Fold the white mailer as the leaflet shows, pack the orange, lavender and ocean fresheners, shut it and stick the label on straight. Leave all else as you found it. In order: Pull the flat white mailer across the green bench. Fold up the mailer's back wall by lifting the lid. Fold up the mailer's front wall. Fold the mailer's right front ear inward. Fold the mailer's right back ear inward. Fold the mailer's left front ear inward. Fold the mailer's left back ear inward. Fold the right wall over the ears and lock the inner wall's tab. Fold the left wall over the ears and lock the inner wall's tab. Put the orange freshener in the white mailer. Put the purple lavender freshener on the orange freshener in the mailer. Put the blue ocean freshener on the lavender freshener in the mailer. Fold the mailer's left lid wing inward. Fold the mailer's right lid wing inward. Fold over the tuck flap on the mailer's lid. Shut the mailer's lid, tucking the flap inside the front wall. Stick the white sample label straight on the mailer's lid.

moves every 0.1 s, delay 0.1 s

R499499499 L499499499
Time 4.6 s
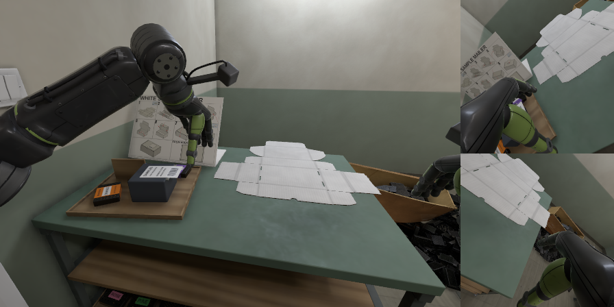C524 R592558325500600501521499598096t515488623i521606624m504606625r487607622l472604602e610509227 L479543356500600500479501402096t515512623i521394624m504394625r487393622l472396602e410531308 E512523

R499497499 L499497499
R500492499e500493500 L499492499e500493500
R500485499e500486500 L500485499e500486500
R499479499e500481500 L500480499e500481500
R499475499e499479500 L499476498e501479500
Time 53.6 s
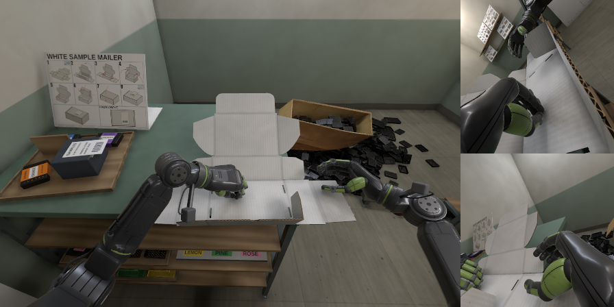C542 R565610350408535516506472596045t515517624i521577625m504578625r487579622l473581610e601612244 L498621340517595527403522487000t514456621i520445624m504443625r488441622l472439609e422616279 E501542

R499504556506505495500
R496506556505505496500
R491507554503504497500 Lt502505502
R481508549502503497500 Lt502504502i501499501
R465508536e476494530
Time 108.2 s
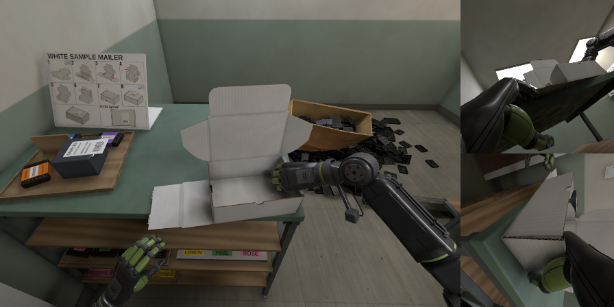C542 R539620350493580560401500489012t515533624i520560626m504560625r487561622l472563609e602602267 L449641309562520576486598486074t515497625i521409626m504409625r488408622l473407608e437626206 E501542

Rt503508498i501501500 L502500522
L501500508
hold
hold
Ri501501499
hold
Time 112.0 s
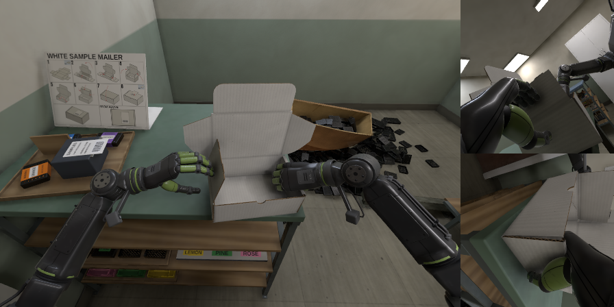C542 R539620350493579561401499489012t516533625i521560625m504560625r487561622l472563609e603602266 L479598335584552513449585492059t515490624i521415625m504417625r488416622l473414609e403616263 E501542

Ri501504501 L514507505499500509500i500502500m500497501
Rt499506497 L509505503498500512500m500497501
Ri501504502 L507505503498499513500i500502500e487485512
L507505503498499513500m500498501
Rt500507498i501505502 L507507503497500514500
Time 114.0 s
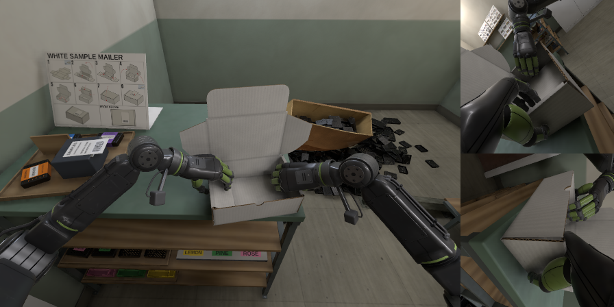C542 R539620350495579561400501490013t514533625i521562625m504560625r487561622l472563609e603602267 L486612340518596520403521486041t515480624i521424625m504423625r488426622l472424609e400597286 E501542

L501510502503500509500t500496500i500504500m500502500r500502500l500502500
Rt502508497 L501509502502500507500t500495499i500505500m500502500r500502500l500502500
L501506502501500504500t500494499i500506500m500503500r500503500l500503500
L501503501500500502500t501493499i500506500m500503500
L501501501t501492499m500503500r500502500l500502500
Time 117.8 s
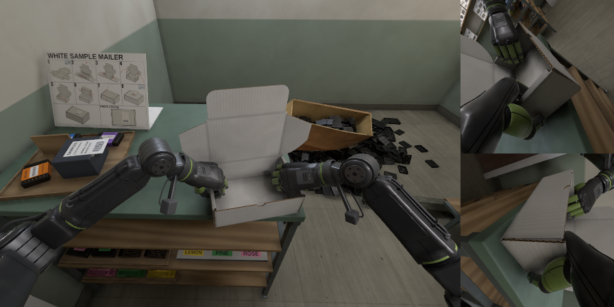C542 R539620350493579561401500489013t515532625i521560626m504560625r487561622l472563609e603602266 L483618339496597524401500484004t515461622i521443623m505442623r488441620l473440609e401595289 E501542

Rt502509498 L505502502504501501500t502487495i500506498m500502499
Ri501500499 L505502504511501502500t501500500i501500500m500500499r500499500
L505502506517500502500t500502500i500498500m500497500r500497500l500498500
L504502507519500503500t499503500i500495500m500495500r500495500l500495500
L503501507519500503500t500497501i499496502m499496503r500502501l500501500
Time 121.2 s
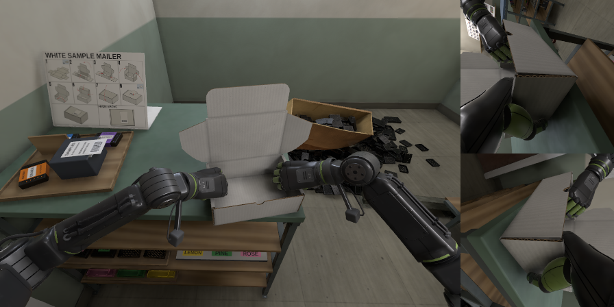C542 R538619350493579561401500489009t515531625i521555626m504555625r487554622l472556609e602602266 L483618342490579561401499484008t516469625i521446627m504446626r488445621l473443609e398599281 E501542

R488498521502502500500t500511497i500497498m500499499r501497499l500497500 L487498527501503500500t502473490i499513493m500505496
R487499525501503500500t502525492i499491496m500497498r501496498l500498500 L486499531501503500500t504464483i498518490m500507495r501506498
R487499525500503501500t504536485i499486493m500494496 L486499530501503499500r501506497
R487498523501503501500t504538483i499485493m500493496r501495498l501498499 L487499528500504499500m501507496
R487499522501503500500i499484493m501492496l501497499 L488500528t503466484
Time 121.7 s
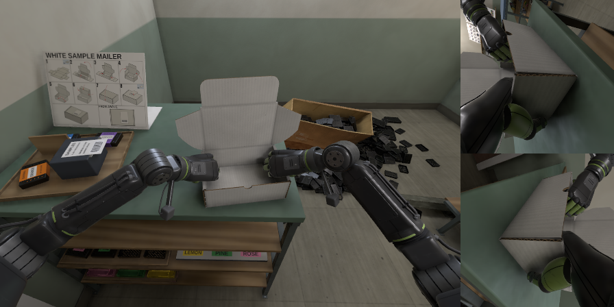C542 R532619363496578562400500493004t515533625i521551625m504553625r487553622l472553610e594602275 L476618358493578562401499489003t516466624i523448625m504447624r487448622l473448609e396594284 E501542

R488501521501503501500m501492496 L489502527501503499500
R491502515t501520493i498492496m500496498r500497499l500499500 L492502520501503499500t501482494i498509497m500504499r501503499
R496501506t501500500i504499500m499500500r499500500l501500500 L496502508t500499500i500499500m499500500r501500500l500501500
R499501501501500501500t501498500i505502500m499503500r500503500l500503500 Lt500502500i500498500m499498500r500498500l500498500
Rt500497499i502504500m500505500r500504500l499504500 L500502499t500504500i501495500m499496500r500496500l500497500
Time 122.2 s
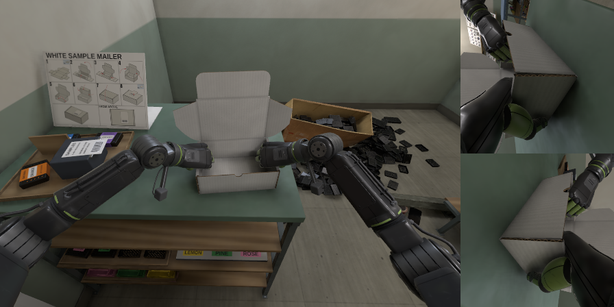C542 R528620371498578562400500497006t516531625i521552625m504553625r487553622l473553610e587601282 L472618368496578562400500493006t516468625i522447625m504447625r488447622l472448609e397591288 E501542

Rt500492499i502514500m500512500r501510499l499514500 Lt500509499i501484501m500491500r500488500l500484500
Rt499489499i500517501m500513501r500514500l500513500 Lt499512499i500484500m500487500r500484500l500483500
Rt499492500m500512501r500511500l500511500 Lt499507500i498489500m500488501r500488499l500489500
Rt500499500i499506500r500508500l501508500 Lt499501500r500493499l500492500
Ri499502500 Lr500497500l500496500
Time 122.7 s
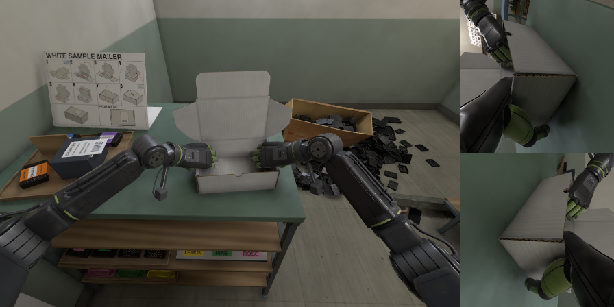C542 R528620371498578562400499497033t515520624i522569626m504568625r488568622l472568610e587601282 L472618369496578562400500493032t515479624i522431626m504433625r488432621l473431609e397591288 E501542

Rt500503500 Lm500498500
R501499496 L500499496
R502493493 L500493493
R502491492 L500491492
hold
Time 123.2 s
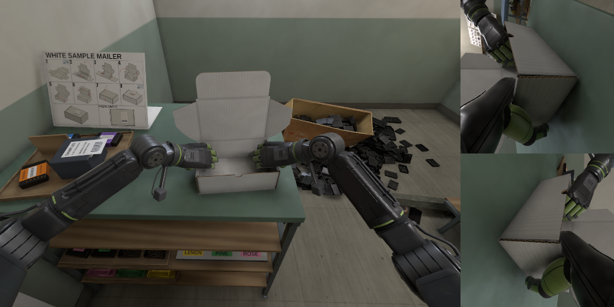C542 R528618369498578562400499497032t515523624i521570626m504570625r488571622l473572610e588601281 L472616367496578562400500493032t515477624i521430626m504430625r488429622l473428609e396590287 E501542

hold
L500499499
hold
R500498499
hold
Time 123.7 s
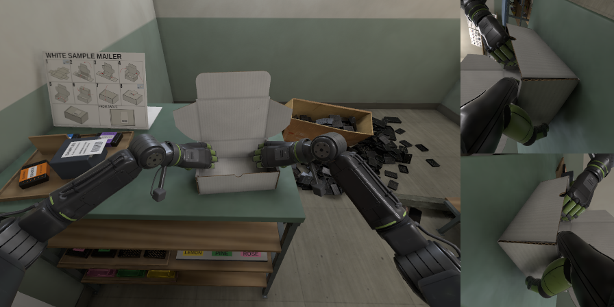C542 R528617369497578562400499497032t515523624i521570626m504570625r488571622l473572610e589601281 L472616366496578562400500493032t515477624i521430626m504430625r488429622l473428609e396590287 E501542

R500497498 L500498497
R500497498 L500498497
L500498498
hold
hold
hold
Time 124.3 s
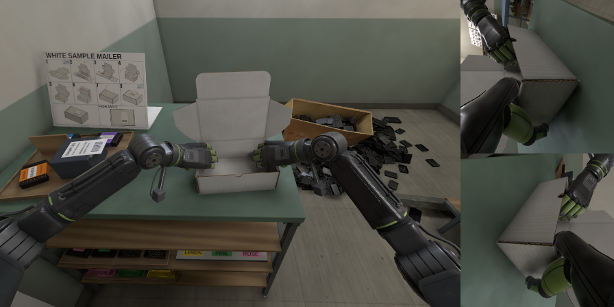C542 R528617368497578563400499497032t515523624i521570626m504570625r488571622l473572610e589601281 L472615366496578562400500493032t515477624i521430626m504430625r488429622l473428609e395590287 E501542

R500494499e499496501 L500494499e501495501
R500486499e499488501 L500486499e501487501
R500478499e499481501 L500478499e501480501
R500474499e499478502 L500474499e501477502
R500475499e499478502 L500475499e501478501
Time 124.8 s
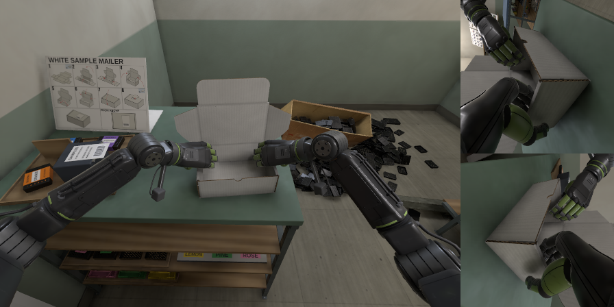C542 R528616368497578563400499497032t515523624i521570626m504570625r488571622l473572610e589602281 L472614366496578563400500493032t515477624i521430626m504430625r488429622l473428609e395591287 E501542

R500478499e500479501 L500478498e501480501
R500480498e500480501 L500480498e501481501
R500481498e499482500 L500481499e501481501
R500485499e498483499 L500485499e502483500
Re498489499 L500492499e502489499
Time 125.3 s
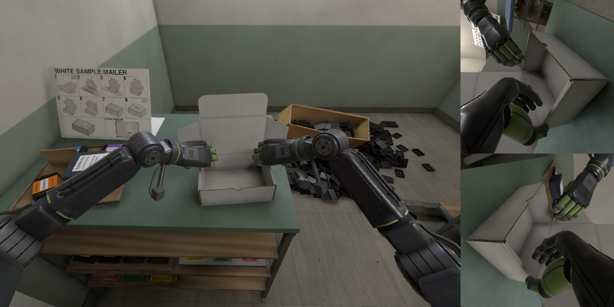C542 R528615368497578563400499497032t515523624i521570626m504570625r488571622l473572610e589602281 L472614365496578563400500493032t515477624i521430626m504430625r488429622l473428609e395590287 E501542

hold
hold
hold
hold
R505485481t500501500i500499500m500499500r500497500l500498500 L498489489497490493500
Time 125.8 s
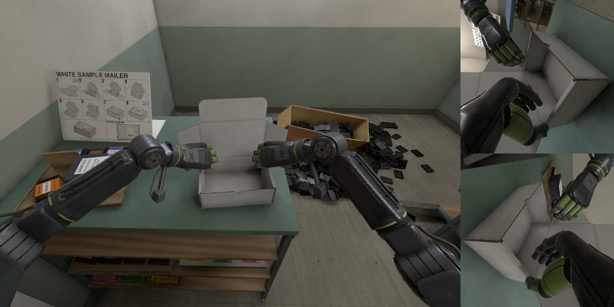C542 R528617368497578562400499497032t515523624i521570626m504570625r488571622l473572610e589601281 L472615365496578562400500493032t515477624i521430626m504430625r488429622l473428609e395590286 E501542

R508475462500500501500t500506499i500497499m500498499 L495480479495479486500
R503482451497500506500t500501500i500499500m500499500 L491479473495476484500
R495495448494500512500t500507499i500497500m500498500 L488482473494476484500
R491503449491500517500t501511497i499494499m500497499 L484486475494475484500
R490506450489500521500t500502500i500499500m500499500 L480489477494475484500
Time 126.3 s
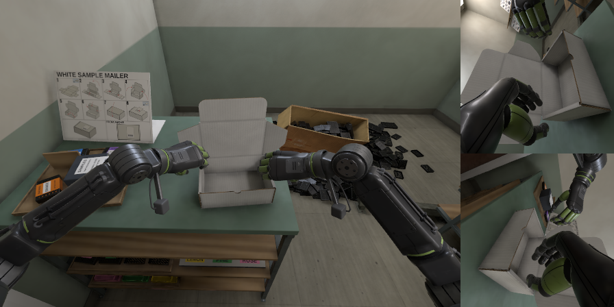C542 R528611347488580558401487497024t515529624i521567625m504568625r488568622l473571610e598603270 L468607354495585553413522456032t515477624i521430626m504430625r488429622l473428609e390594279 E501542

R489506450488500524500t500495501 L478491477494476484500
R489506449488500524500e505517450 L478492477494476484500
R490506450489500523500e501516448 L478492477494476484500
R489507450489500523500e497513445 L478492476494475484500
R489507450488500523500e492511443 L478492476494475484500e499510479
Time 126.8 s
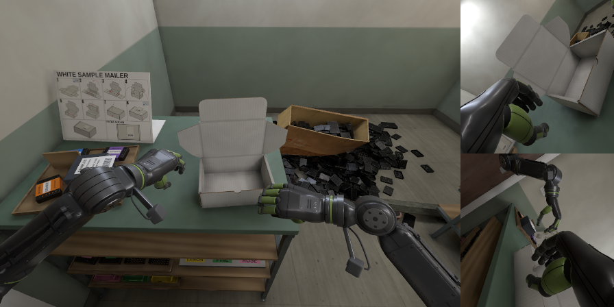C542 R521614319453578542416446505026t515526624i521567625m504567625r488568622l473571610e602611244 L456603341501591542452537421032t515477624i521430626m504430625r488429622l473428609e385599265 E501542

R489507450488500523500 L479492478494477485500e500509482
R489508450489500523500 L487495486496486491500
R490507454490500522500
R494504472494500514500
R498501491
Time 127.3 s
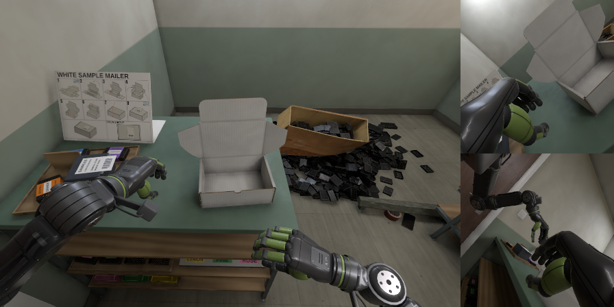C542 R514618293424558528445419519026t515526624i521567625m504567625r488568622l473571610e594616212 L449600334507593537482538409032t515477624i521430626m504430625r488429622l473428609e384603258 E501542

R499500500499499500500
R500500501
hold
hold
hold
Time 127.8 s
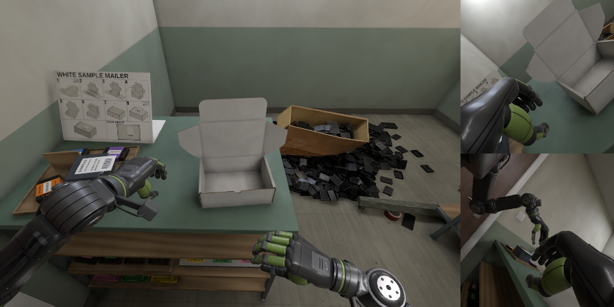C542 R514618292423558527446418519026t515526624i521567625m504567625r488568622l473571610e592616209 L449601334507593537481537409032t515477624i521430626m504430625r488429622l473428609e384603258 E501542

R500500500
R500501500
hold
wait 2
Lt500501501i500496500
Lt500515502i500481499m500490500r500496500l500499500
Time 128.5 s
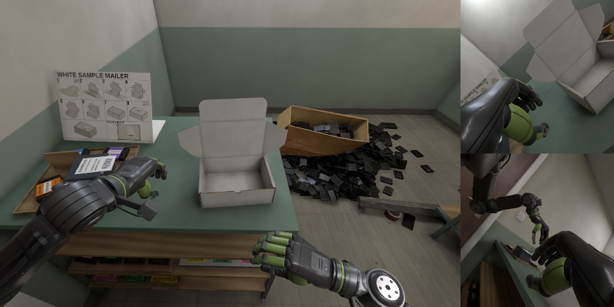C542 R514619292423558527446418519026t515526624i521567625m504567625r488568622l473571610e592616209 L449601334507593537481537409032t515477624i521430626m504430625r488429622l473428609e384603258 E501542

Lt500536498i500460493m500471498r500483500l498489499
Lt500550487i500454487m500454491r499461495l497472494
Lt498542484i500462485m501453484r500454488l497460484
Lt500526484i500479489r500459483l498465481
Lt501511490i500489492m500485491l500476482
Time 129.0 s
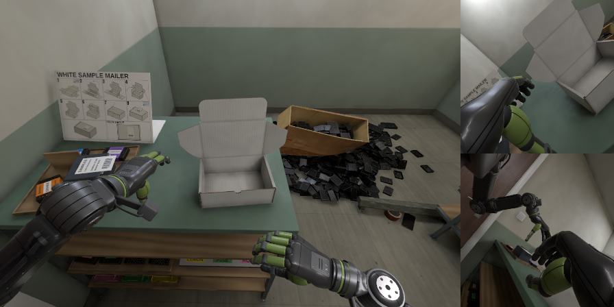C542 R514619292423558527446418519026t515526624i521567625m504567625r488568622l473571610e592616209 L449601334507593537481537409096t514525616i521381615m504385618r487393618l470400604e384603258 E501542

Lm500494496r500489493l501490490
Ll500494493
Le506507499
Le517519497
Le526527496
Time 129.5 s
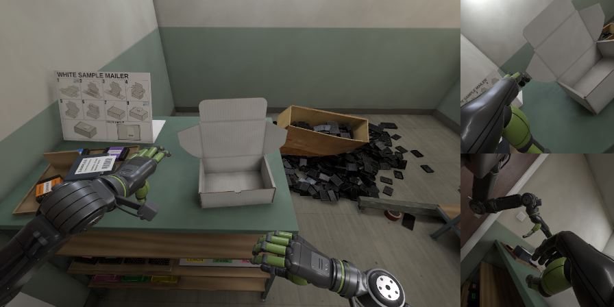C542 R514619292423558527446418519026t515526624i521567625m504567625r488568622l473571610e592616209 L449601334507593537481537409096t516536606i521370607m504370608r487370605l469376584e385604258 E501542

Le531529496
Le533527497
L501499500500500500500e535524498
Le537522498
Le539520499
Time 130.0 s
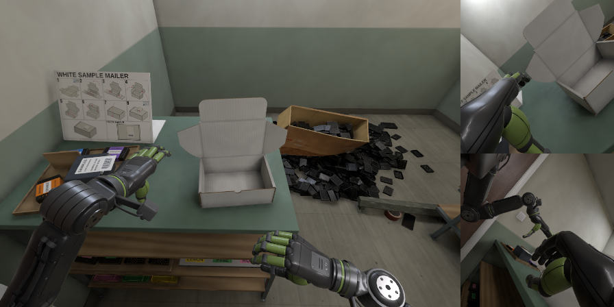C542 R514618292423558527446418519026t515526624i521567625m504567625r488568622l473571610e592616209 L449600334507593537481537409096t516536606i521370607m504370608r487370605l469375583e402618256 E501542

Le540518499
Le541515500
Le533510501
hold
hold
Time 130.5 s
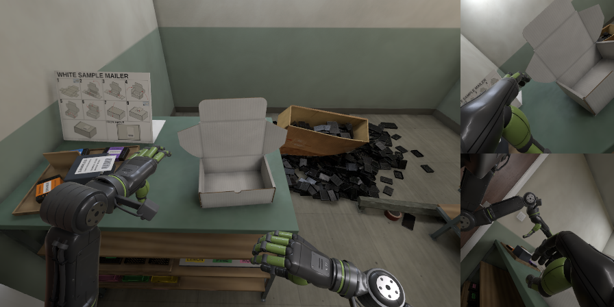C542 R514618292423558527446418519026t515526624i521567625m504567625r488568622l473571610e592616209 L449601334507593537481537409096t516536606i521370607m504370608r487370605l469375583e423627256 E501542

hold
B501501500
B506508499
L499500500 B515520498
B523530498
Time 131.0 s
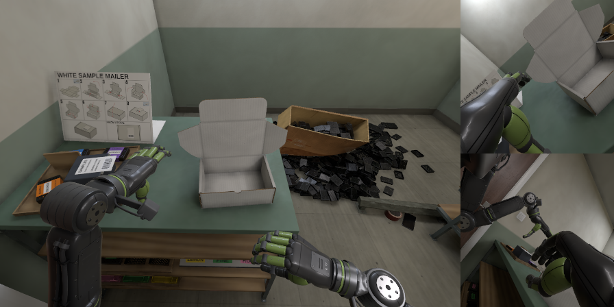C542 R513618293423557527446418519026t515526624i521567625m504567625r488568622l473571610e590616210 L449600334507593537481538409096t516536606i521370607m504370608r487370605l469375583e422627257 E501542

B526533498
B523530498
B514519498
B506509495
B508512483
